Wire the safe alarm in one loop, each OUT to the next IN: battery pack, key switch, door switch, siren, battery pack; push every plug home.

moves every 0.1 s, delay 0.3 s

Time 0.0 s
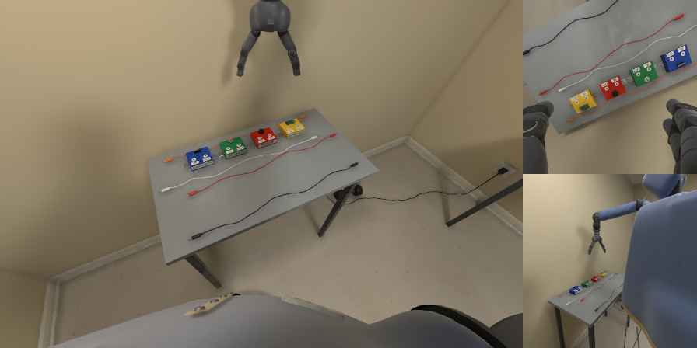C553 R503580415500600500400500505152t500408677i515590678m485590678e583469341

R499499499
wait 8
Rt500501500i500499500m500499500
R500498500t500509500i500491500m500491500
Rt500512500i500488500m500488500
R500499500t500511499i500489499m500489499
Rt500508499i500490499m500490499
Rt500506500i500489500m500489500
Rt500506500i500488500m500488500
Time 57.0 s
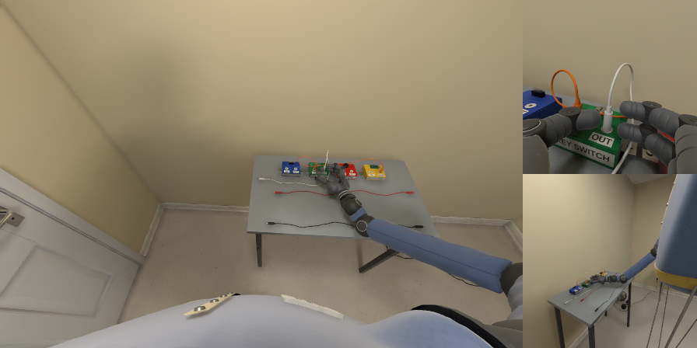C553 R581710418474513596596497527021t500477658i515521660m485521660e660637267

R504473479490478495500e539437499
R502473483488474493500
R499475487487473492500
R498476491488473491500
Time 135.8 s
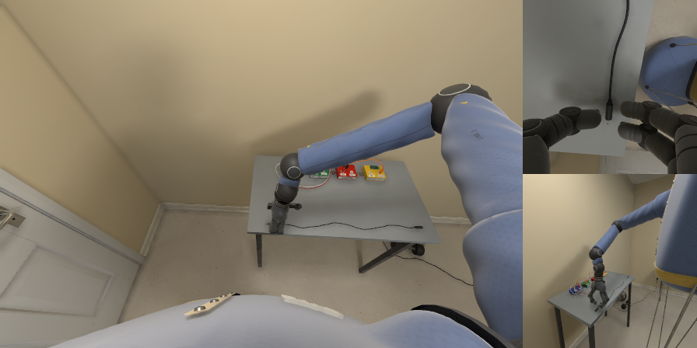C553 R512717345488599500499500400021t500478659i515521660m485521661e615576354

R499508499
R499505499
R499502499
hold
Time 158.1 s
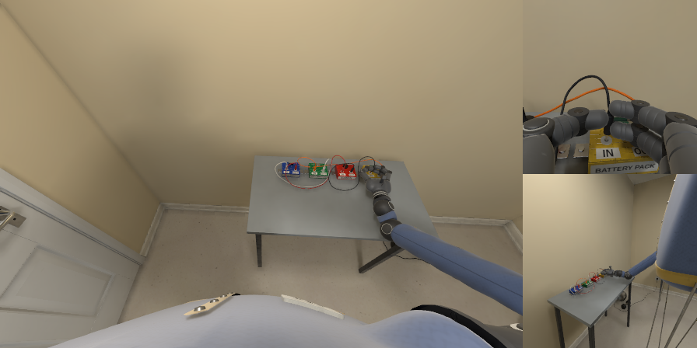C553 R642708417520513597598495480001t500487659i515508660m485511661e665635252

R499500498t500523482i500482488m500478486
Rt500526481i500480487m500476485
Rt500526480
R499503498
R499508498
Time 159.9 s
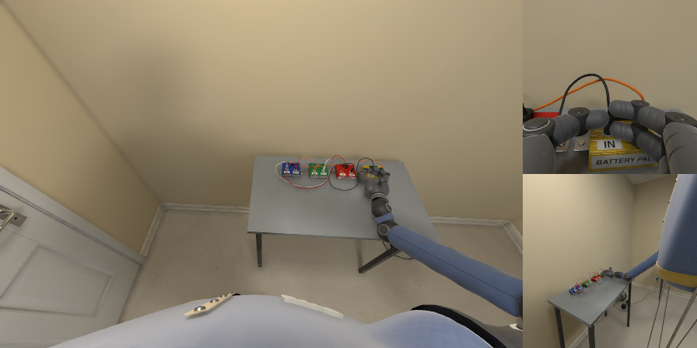C553 R643712418520512597598496480000t500487660i515508660m485511662e663638254

Rt500492500i500512500m500509498
Rt500490501i500513501m500510499
Rt500490501i500513501m500510500
Rt500496499i500505500
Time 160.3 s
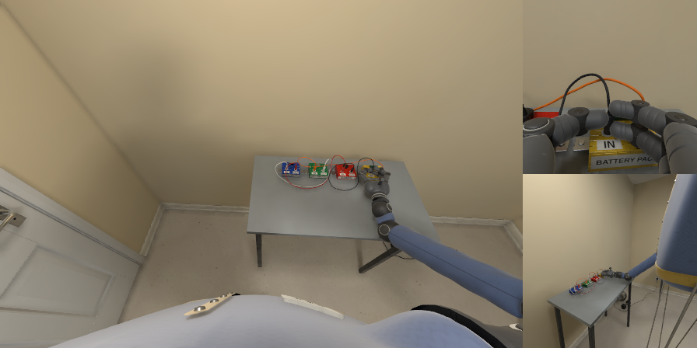C553 R642711417520512597598495480001t500487659i515509660m485511661e663638252

Rt500500499i500501500m500505501
hold
Ri500499500
Rm500500501
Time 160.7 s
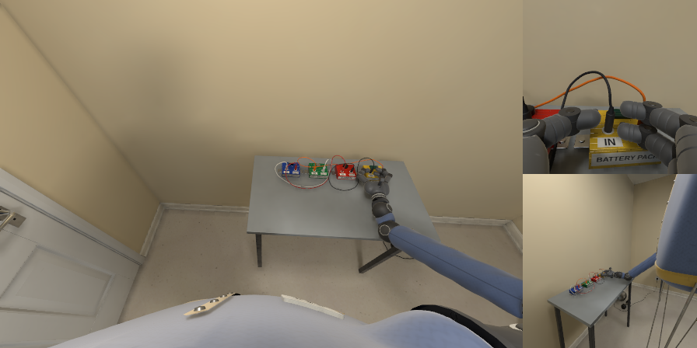C553 R642712416520513597598495481023t500477659i515522660m485521659e663638252

Rm500499500
hold
R499498498m500498500
R498497494
R497495490m500498500
R496490483498498501500
R496483477497495501500
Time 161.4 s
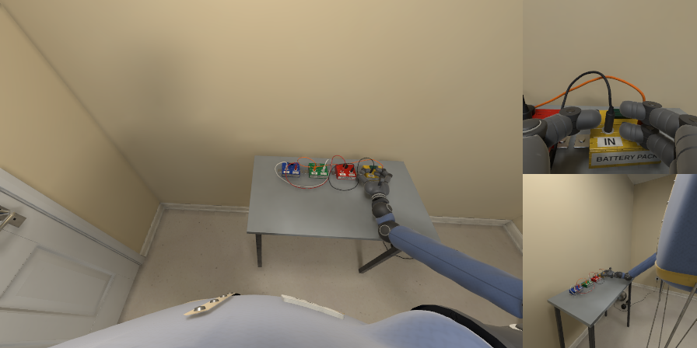C553 R642712416520513597598495481022t500478659i515521660m485523660e663638252

R496474472494491502500e530462472
R496466470490488503500t500495500i500504500m500504500e534453462
R496459471487484502500t500487500i500513500m500513500e537441462
R496456472486481502500t500484506i500520512m500520511e537431468
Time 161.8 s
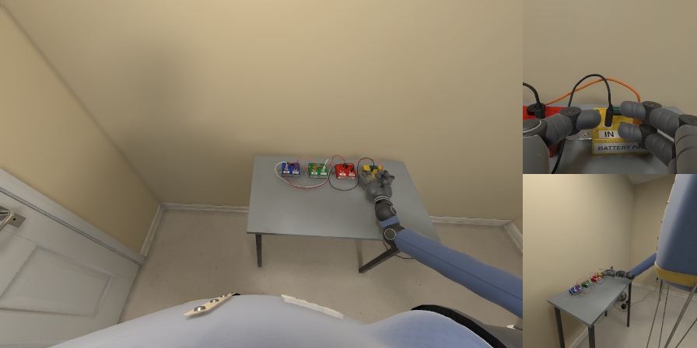C553 R640709409516516597599495484021t500478659i515521660m485521660e668632247

R496455475484479501500t500484513i500513511m500514511e534424476
R496455477483477499500t500489512i500509509m500509509e529421487
R496454478482476497500i500504504m500504504e523424495
R496454478481476495500t500498502e518427503
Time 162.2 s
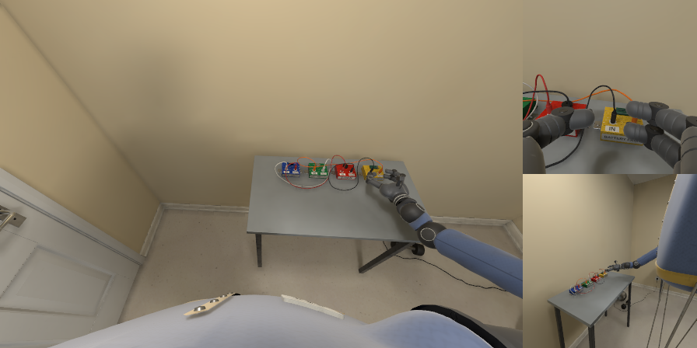C553 R638694398496532595600498505044t500466660i515533664m485533664e683609232

R496456479482477494500
R497461483484479493500
R498469486487482494500
R499476489491487495500
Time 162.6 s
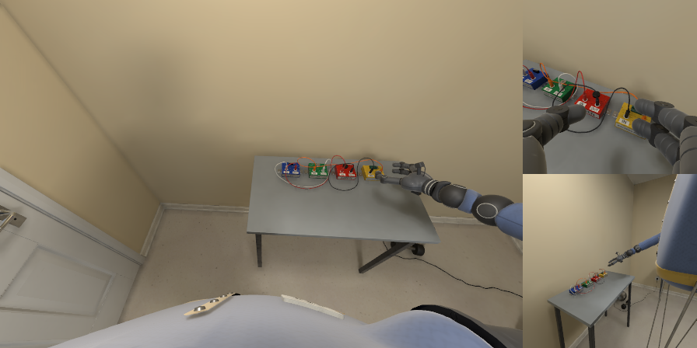C553 R636677388470555578593499537065t500455673i515543673m485543673e693577229

R499482492493491496500
R499490496496495498500
hold
hold
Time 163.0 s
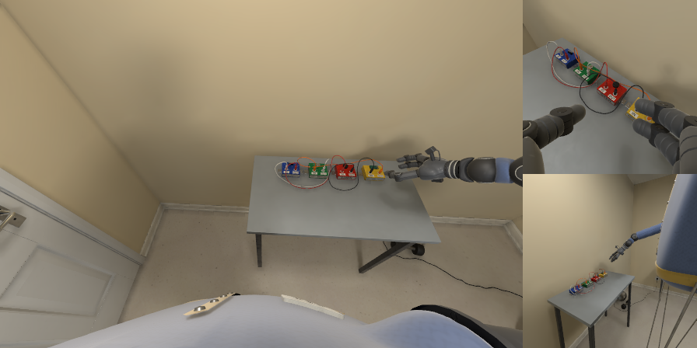C553 R635664381459571557581500559066t500455672i515543673m485543673e695563232

hold
hold
hold
hold
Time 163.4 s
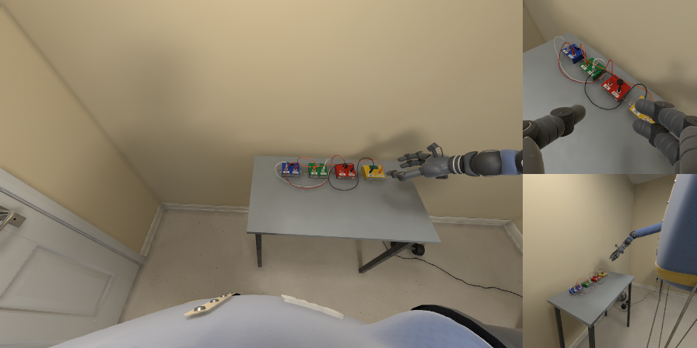C553 R635662380457573553578500562066t500455672i515543673m485543673e695564233

hold
hold
hold
hold
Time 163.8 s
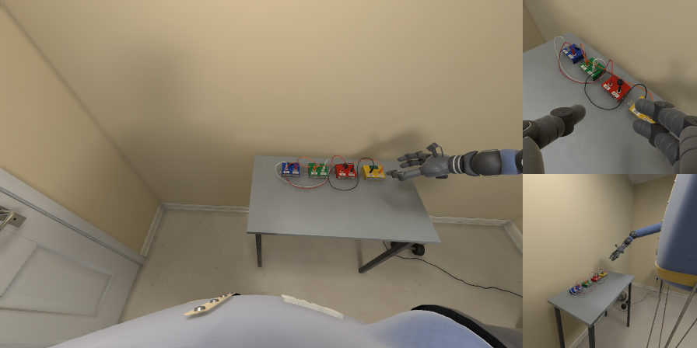C553 R635662380457573553578500562066t500455672i515543673m485543673e695564233

hold
hold
hold
hold
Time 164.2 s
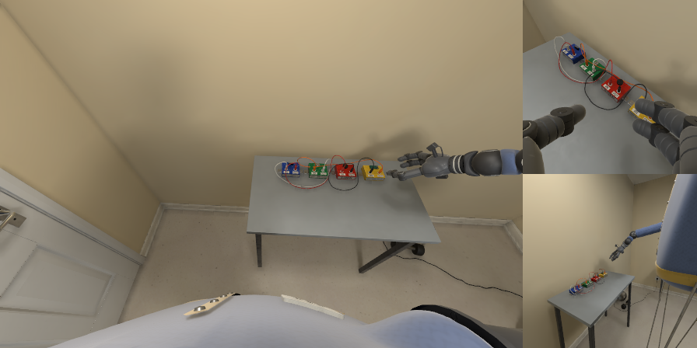C553 R635662380457573553578500562066t500455672i515543673m485543673e695564233

done
